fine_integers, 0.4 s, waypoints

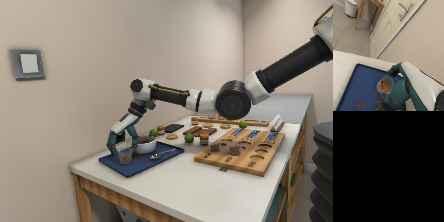R 652 -353 46, 0 0 -100, 87 49 0, 42, tips 16 17 124, 23 75 125, 6 73 125, -10 41 63, -21 40 57. Base. Camera 397 330 316, 13 -97 -18, -99 -12 -7
65235,-35323,4641,15816,27139,5,4163,1565,1739,12409,2346,7461,12518,588,7341,12482,-999,4077,6341,-2095,3971,5743,0,0,0

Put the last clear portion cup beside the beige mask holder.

65229,-35342,9887,15816,27133,3,2645,1630,2778,12277,2346,6861,12418,588,6722,12380,-996,4079,5948,-2090,3987,5460,8,3,5
